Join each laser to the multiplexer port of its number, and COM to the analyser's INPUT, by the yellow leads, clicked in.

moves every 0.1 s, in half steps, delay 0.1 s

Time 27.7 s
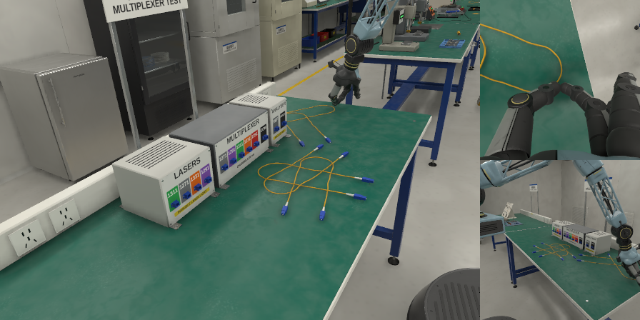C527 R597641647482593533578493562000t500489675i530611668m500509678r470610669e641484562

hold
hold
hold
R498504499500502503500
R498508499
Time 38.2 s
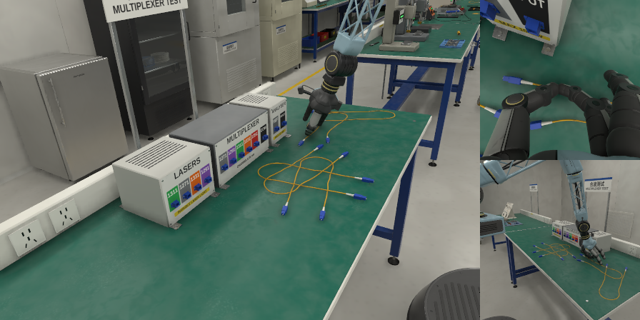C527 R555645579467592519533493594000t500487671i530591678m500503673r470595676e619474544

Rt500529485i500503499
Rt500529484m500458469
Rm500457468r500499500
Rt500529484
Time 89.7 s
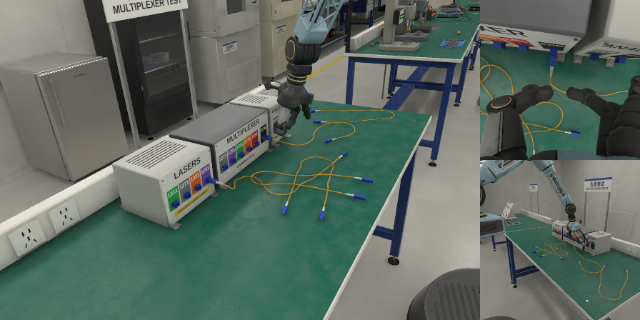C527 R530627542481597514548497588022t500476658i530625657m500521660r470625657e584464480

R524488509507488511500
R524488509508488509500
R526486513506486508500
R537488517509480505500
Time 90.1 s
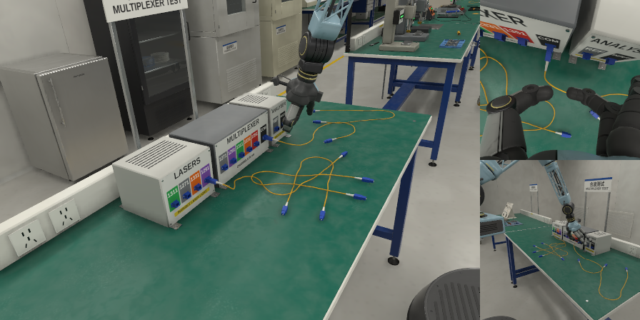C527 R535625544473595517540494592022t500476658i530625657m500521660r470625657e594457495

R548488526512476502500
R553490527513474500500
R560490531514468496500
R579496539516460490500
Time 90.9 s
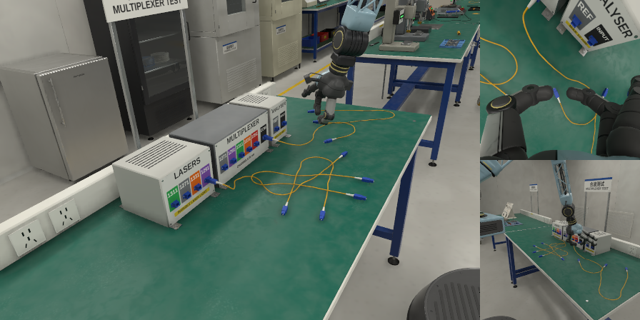C527 R564625558476595518485478596022t500476658i530625657m500521660r470625657e615451520

R560562531477460468500e467552528
R541570523477468474500
R526568513484478485500
R510556503
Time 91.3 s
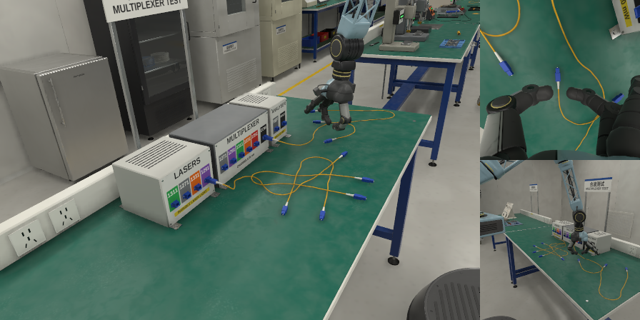C527 R573639563491600500460496591022t500476658i530625657m500521660r470625657e610463527

R504534501
R500514500
hold
hold
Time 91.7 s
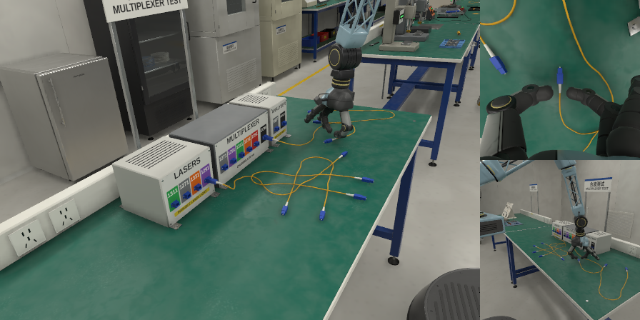C527 R574643563491600500459496591022t500476658i530625657m500521660r470625657e609467530

R500500500
R498502499
R493514499
R488528498500498500500
R491532498
R496524499
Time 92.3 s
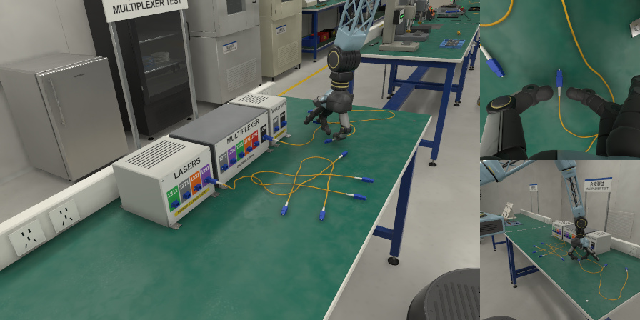C527 R572647563491600500459497591022t500476658i530625657m500521660r470625657e607470531

R500516500
R500512500
R500508500
hold
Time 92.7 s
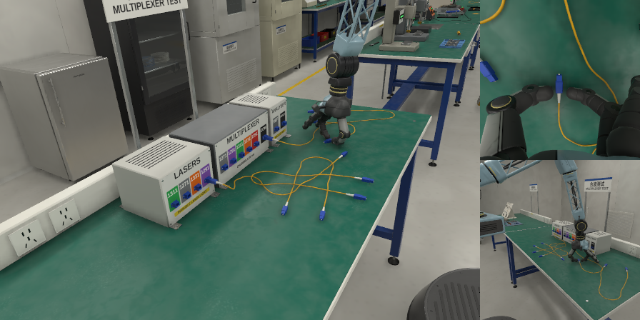C527 R572650562491600500459497591022t500477657i530625657m500521660r470625657e607472532

hold
Rt500502501m500496500
Rt500504501m500495500
Rm500495500
Rt500503501m500495500
Rt500503501m500495500
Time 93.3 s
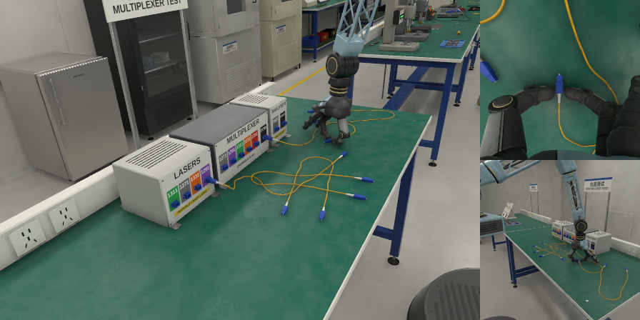C527 R572650562491600499459497591013t500480657i530625657m500516660r470625657e607472532

Rm500495500
Rt500499501m500499500
Rt500506496i500496503m500487492r500498502
Rt500515491i500493506m500475483r500494505
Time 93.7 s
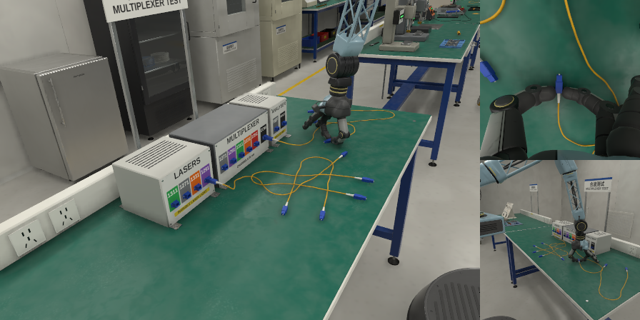C527 R572650562491600499459497591008t500481657i530624658m500513660r470625657e607472532

Rt500521486i500493506m500468474r500492507
Rt500521487i500492506m500468475r500492506
R498498499i500492506m500467475r500492506
R500492497t500521487i500492506r500492506
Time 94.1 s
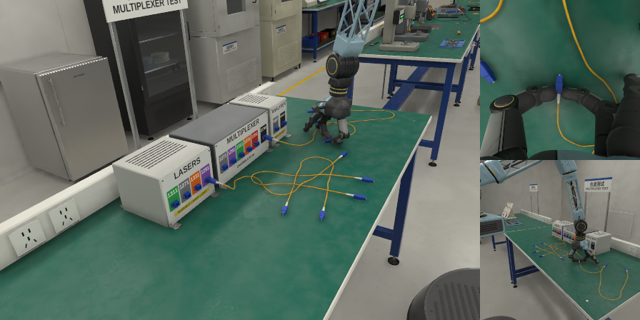C527 R572650563491600500459496591006t500483656i530614665m500512659r470620661e607472532

R500484497t500522487i500492505m500466474r500492506
R501478498i500492505r500492506
R500472500t500522486i500492505r500492505
R500472500i500492505m500465473r500492505
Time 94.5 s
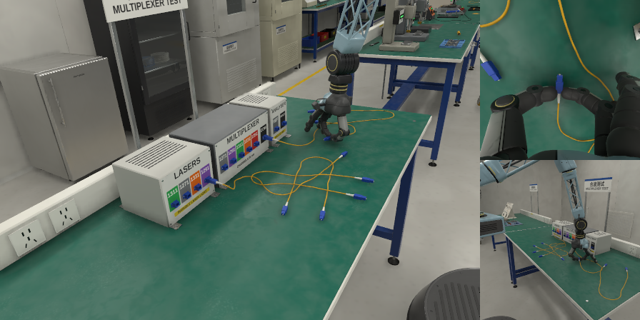C527 R572646562491600500459496591006t500483657i530605671m500512660r470610668e608469530

R500476500i500492504r500492505
R502484501i500496502r500492505
Ri500497501r500493504
Ri500497501
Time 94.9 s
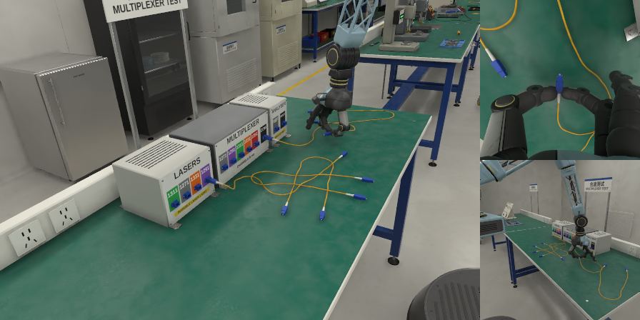C527 R572642562491600500459496591006t500483657i530598675m500512660r470601674e608466529

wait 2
Ri500509495r500508495
Ri500521488r500520487
Ri500521487r500521486
Ri500520486r500519485
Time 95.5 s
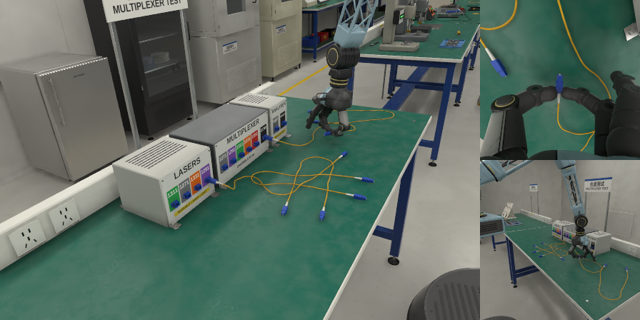C527 R572643563491600500459496591006t500483657i530609669m500512660r470611667e608466529

Ri500514489r500511491
hold
hold
hold
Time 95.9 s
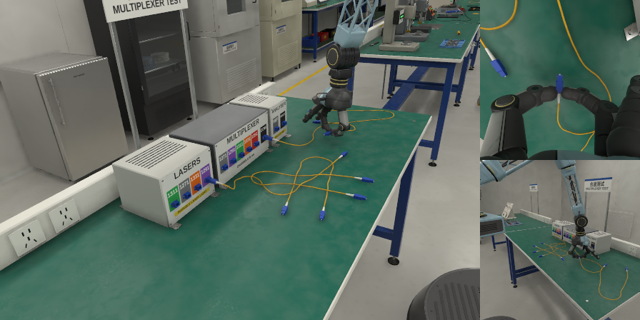C527 R572643563491600500459496591006t500483657i530626656m500512660r470626655e608466529

hold
R498486499
R498470499500504500500
R496452499505518504500
R488444498511532509500
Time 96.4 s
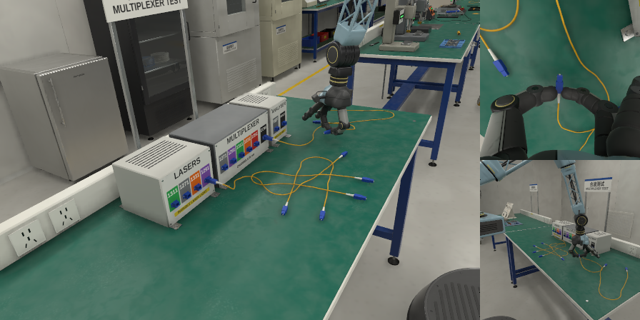C527 R572639563491600500461496592006t500483657i530626655m500512660r470626656e609462526

R477444494513548516500
R465452492510560519500
R457468493505568517500
R449486492496568512500
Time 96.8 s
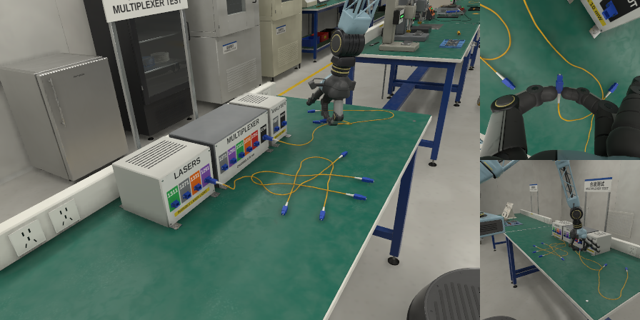C527 R567628562482598513496486599006t500483657i530626655m500512660r470626656e609454517

R447502498489562504500e435522434
R449512505487556497500e425538434
R449518512488550493500e420552437
R448524517489544488500
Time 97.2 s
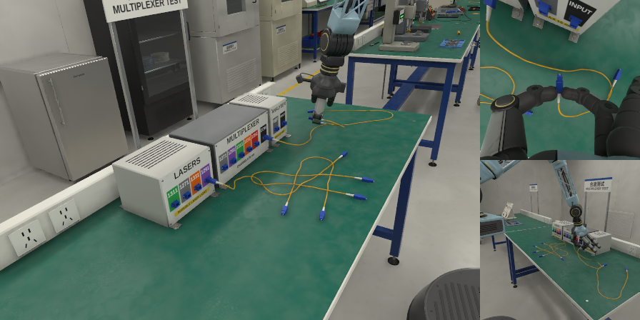C527 R557629562486598513539493592006t500483657i530626655m500512660r470626656e596461505

R452524521492532488500
R461522520495516493500
R476512517
hold
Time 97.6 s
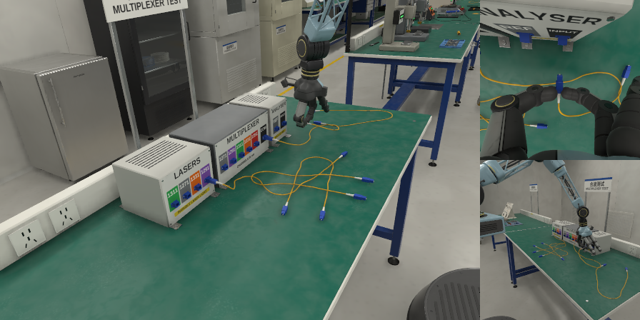C527 R548633566495599509555495583006t500483657i530626655m500512660r470626656e585472499

hold
hold
R500500500
R499502502
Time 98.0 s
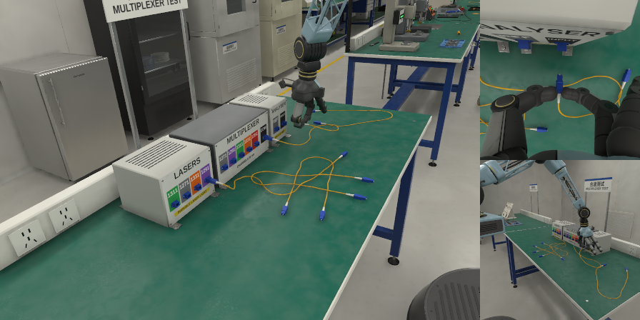C527 R547634567494599509555495583006t500483657i530626655m500512660r470626656e585472499

R487510510
R475518518500502500500
R465516523
R464508522
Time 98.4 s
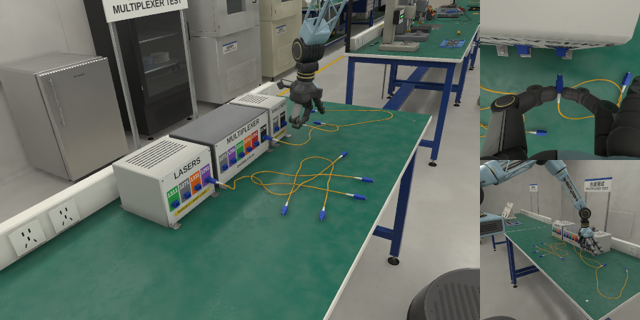C527 R544636569494599509556496583006t500483657i530626655m500512660r470626656e583477500

R473500517
R484498513
R488500508
R489500507
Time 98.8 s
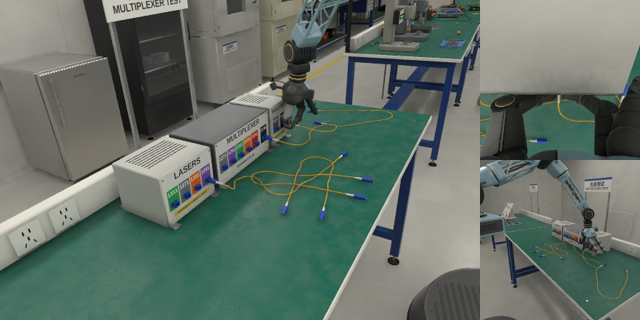C527 R539637572495599509556495583006t500483657i530626655m500512660r470626656e581480500

hold
hold
hold
R492500506
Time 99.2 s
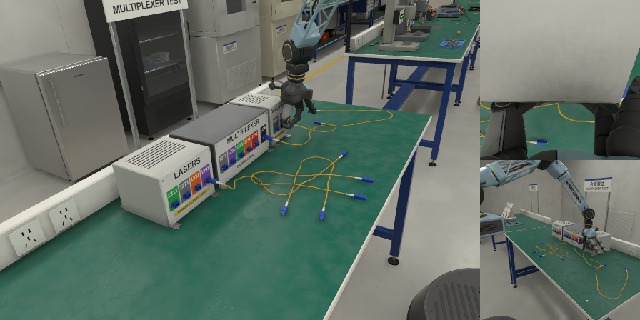C527 R538637573494599509556495583006t500483657i530626655m500512660r470626656e581480500

R488500508502500501500
R486500511
R481498513500500503500
R483500512
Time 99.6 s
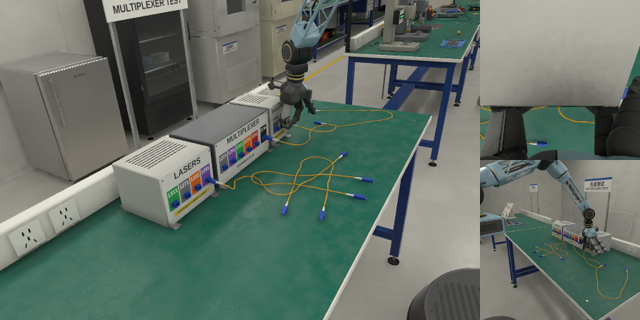C527 R537637574494599510555495583006t500483657i530626655m500512660r470626656e581481501

R480498515
hold
hold
R488500508
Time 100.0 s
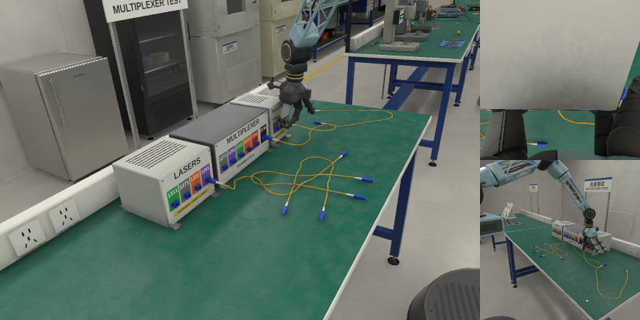C527 R537636574493599509555496583006t500483657i530626655m500512660r470626656e581481501

R496500505
R502500501
R504500498
hold
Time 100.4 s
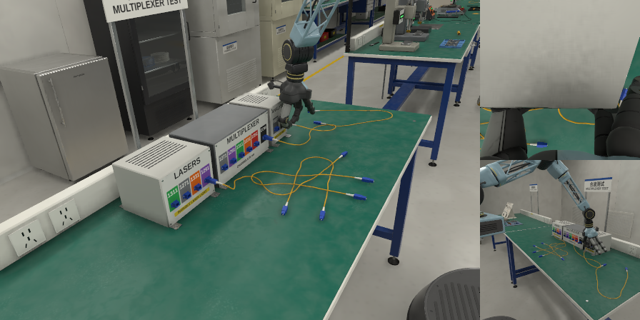C527 R537636574493599510555496583006t500483657i530626655m500512660r470626656e582480501

hold
R503502500
hold
hold
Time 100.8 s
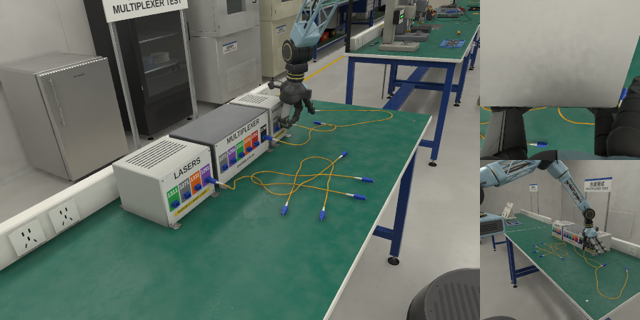C527 R537636574493599510555496583006t500483657i530626655m500512660r470626656e582480501

Rt500512493m500480488
Rt500501500m500499500
Rt500499500m500500501
Rm500501500
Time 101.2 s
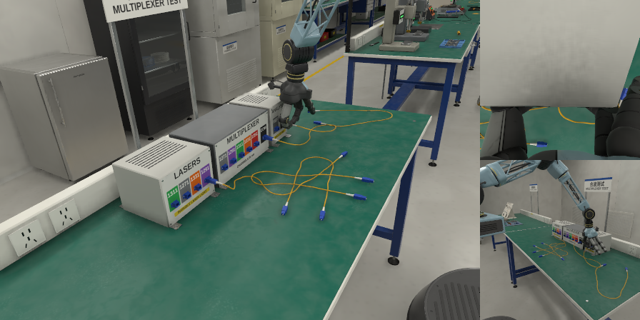C527 R537636573493599510556496583008t500482658i530626655m500513661r470626656e582480501

Rt500499499
Rm500500499
Rt500496499m500504499
Rt500492500i500499501m500510499r500499501
Rt500491501
Rt500496501m500505500
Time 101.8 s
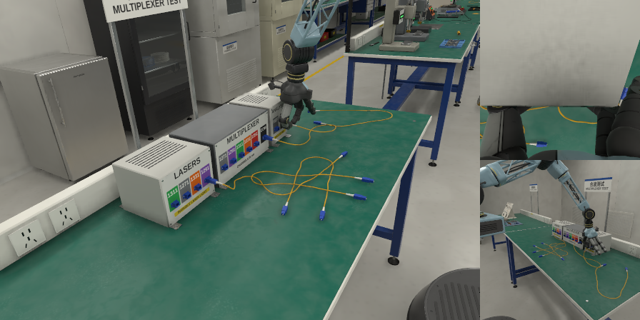C527 R538637574493599509556496583020t500476657i530626656m500520660r470626656e582480501

Rt500501501
Rm500499500
R505494497
R516486493
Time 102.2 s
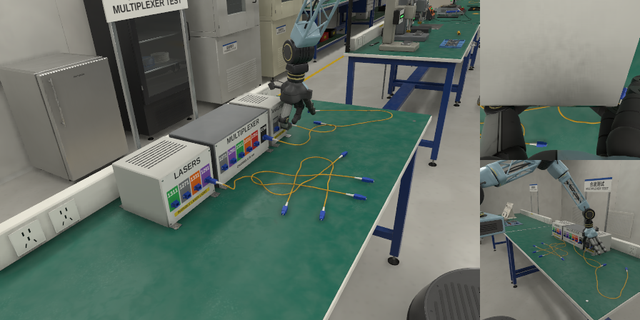C527 R538637574493599509556496583024t500475658i530625656m500522660r470625656e582480501

R533472494502500501500
R553460502502502504500
R567454526505502507500
R575454556506504508500
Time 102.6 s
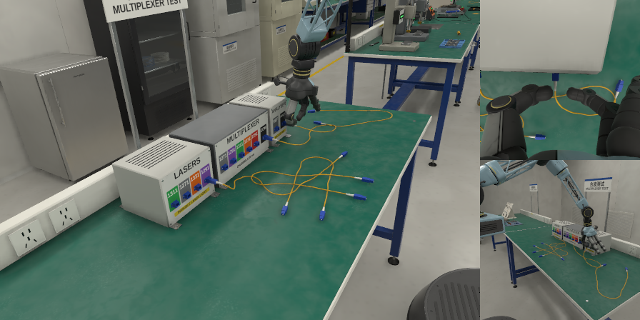C527 R545631573491599511556496583023t500476658i530625656m500522660r470625656e588469503

R578468582505504507500
R579488593503506503500i500499500
R576516593500506497500
R570538591494504492500
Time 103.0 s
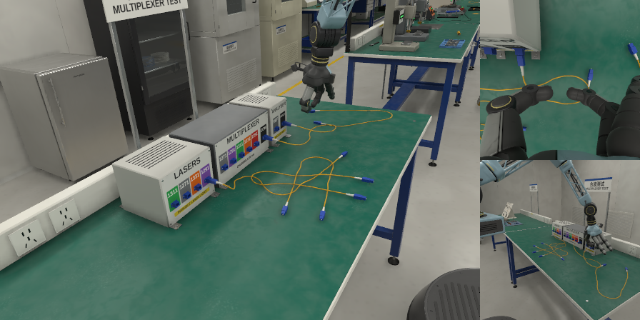C527 R561626589488598515559495581023t500476658i530624657m500522660r470625656e598466516

R560558575490504490500
R544570554490504490500i500501500
R524568527494502492500
R510554513
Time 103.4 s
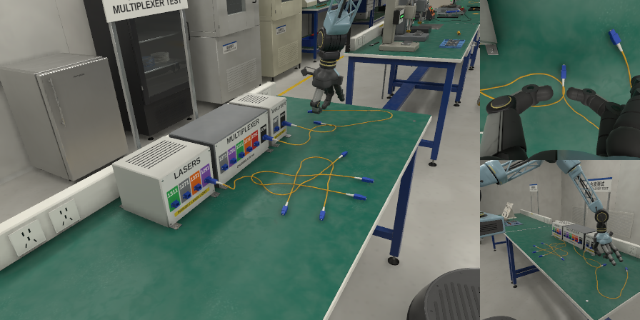C527 R572638602495600508561496579023t500476658i530626656m500522660r470625656e597480527

R503532505
R502514501
hold
hold
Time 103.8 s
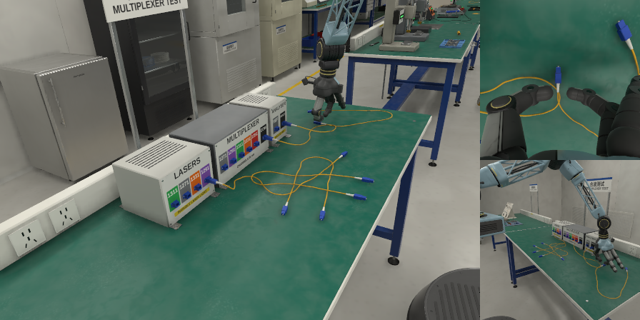C527 R573644604496600508561496579023t500476658i530625657m500522660r470625656e597483529

hold
R488510506500502500500
R477520512500504503500
R480528512
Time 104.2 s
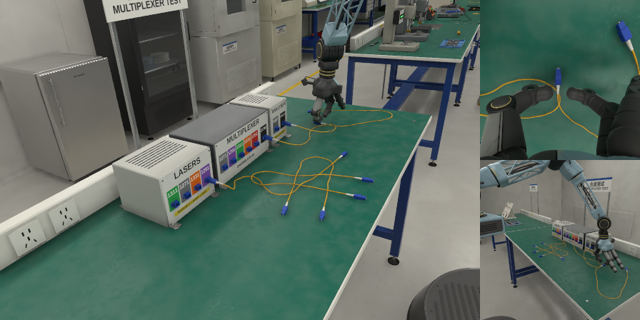C527 R571646605496600508562496579023t500476658i530625657m500522660r470625656e596486529

R492524506
R500520500
R498514499
R500508500
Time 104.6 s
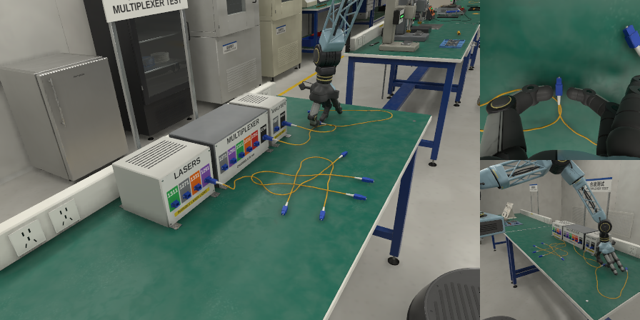C527 R570650605495600508562497578023t500476658i530625657m500522660r470625656e595490531

hold
R505502497
R508502494
R512502492
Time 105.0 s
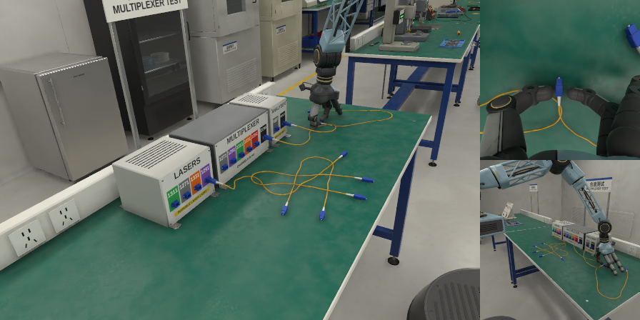C527 R571650605495600508562497578022t500476657i530625657m500522660r470625656e596489531

R512502492
R508502494
hold
R496504502
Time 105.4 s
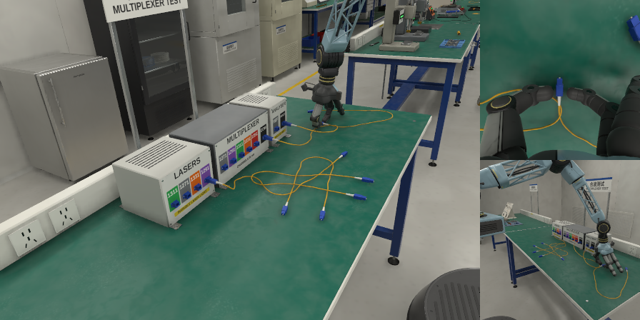C527 R572650604495600508562497578022t500477657i530625657m500522660r470625656e596488531

R493504505t500499501
hold
Rt500499502
hold
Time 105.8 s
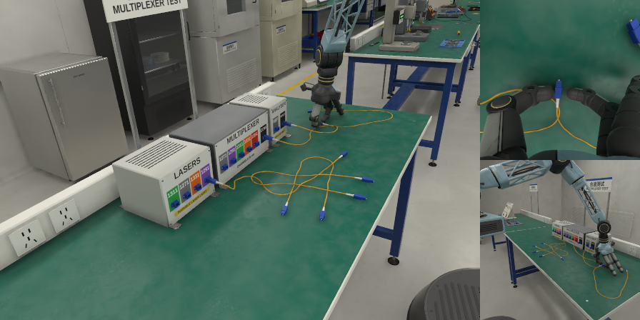C527 R571650604495600508562497578022t500477657i530625657m500522660r470625656e596489531

hold
R500502500t500498502
R500500500
R503500497500504500500
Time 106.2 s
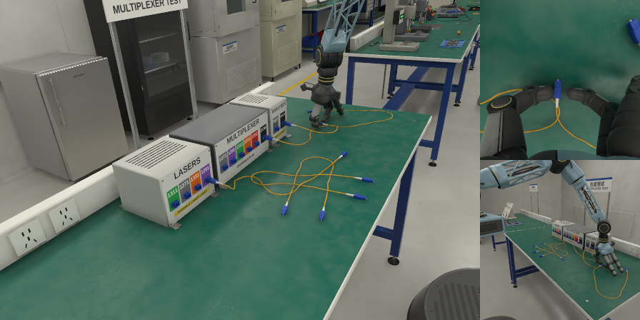C527 R571650604495600508562497578022t500477657i530625657m500522660r470625656e596489531

R505500494500506500500t500498502
R508502491500506500500
R508504491500506500500t500498502
R505506494
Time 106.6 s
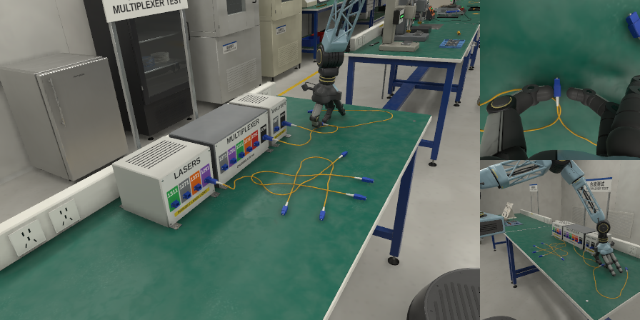C527 R572650603495600508565497576022t500477658i530625657m500522660r470625656e596488531

hold
R501508498
hold
Rt500497502
R501506498501502498500
hold
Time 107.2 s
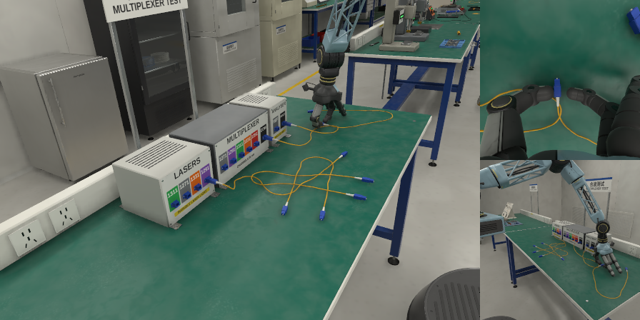C527 R573650603495600508566498575022t500477657i530625657m500522660r470625656e596488531

hold
Rt500497503
Rt500502501m500497500
Rt500504501m500495501
Rm500495500
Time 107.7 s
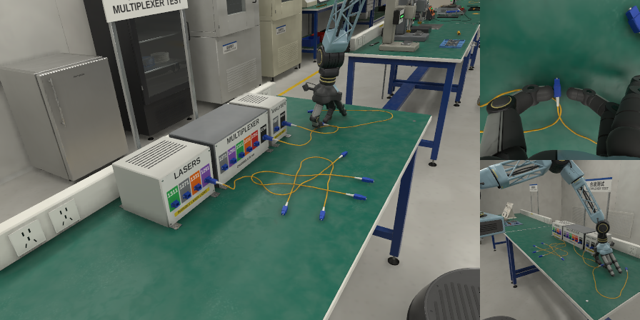C527 R572650603495600508567497575020t500477657i530625657m500520660r470625656e596488530

Rm500495500
Rt500503500m500495500
Rm500495500
Rt500503500m500495500
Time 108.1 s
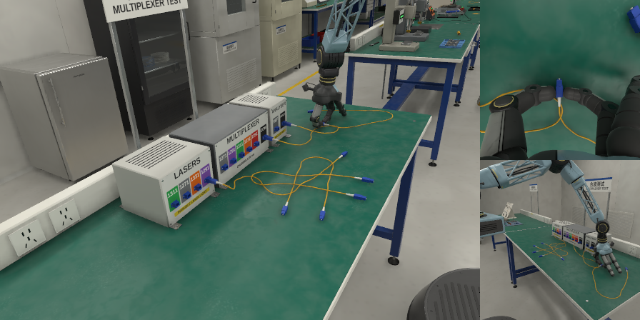C527 R572650603495600508567497575010t500481657i530625657m500514660r470625656e596488530

Rt500506497i500498502m500488494r500498502
Rt500515492i500495505m500475484r500494505
Rt500522486i500491508m500467474r500491508
R503502500i500491507r500492507
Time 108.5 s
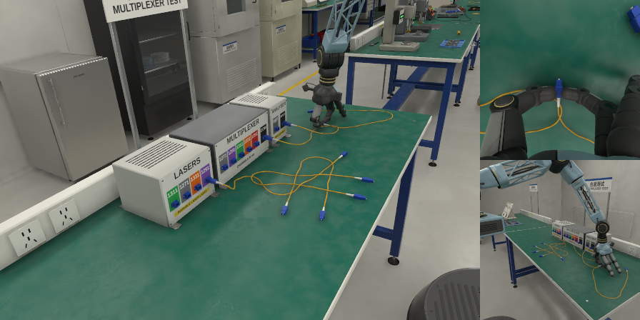C527 R573650603495600508567497575006t500482656i530620661m500512659r470621660e596488530

R502500501i500492506m500467475r500492506
R500494500t500522487i500492506r500491507
R498484499i500492505m500466474r500490507
R500478497t500522486i500492505
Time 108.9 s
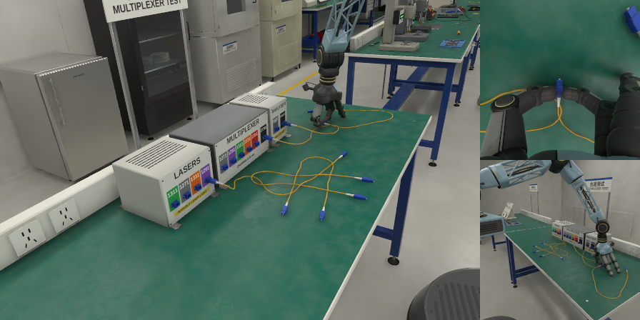C527 R573649603496600509566496575006t500484657i530610669m500512660r470612667e595487529

R501472498
R503474500i500494503r500501499
R500476500
R500484500i500494503
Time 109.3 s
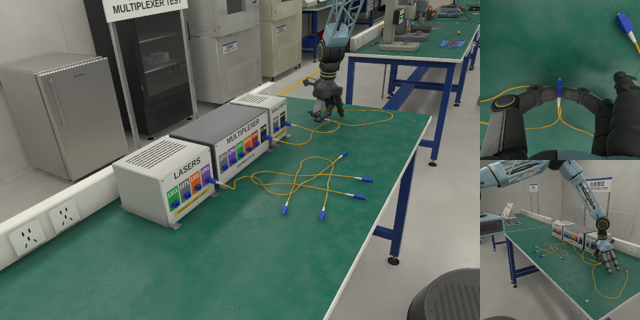C527 R573644603495600509566497575006t500484657i530602673m500512660r470602674e596483528

Ri500494503
hold
hold
Ri500517490r500509494
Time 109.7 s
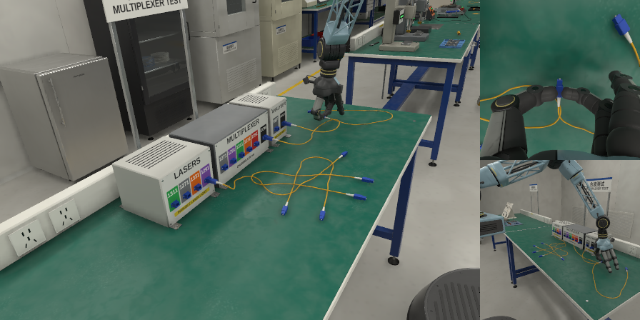C527 R573643603495600508566497575006t500484657i530597676m500512660r470602674e597482528

Ri500521487
Ri500521486
Ri500516487r500508494
Rr500508494
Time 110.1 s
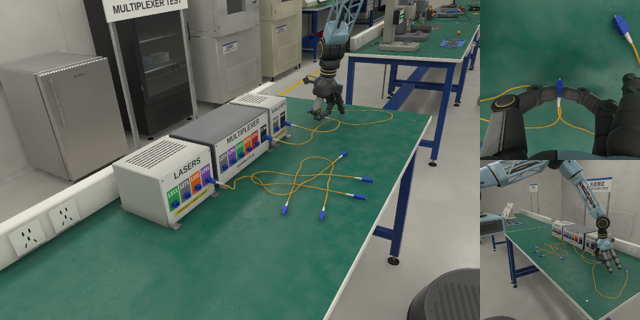C527 R573643603495600508566497575006t500484657i530620661m500512660r470607671e596482528

Rr500508494
Rr500508494
Ri500501499r500508494
hold
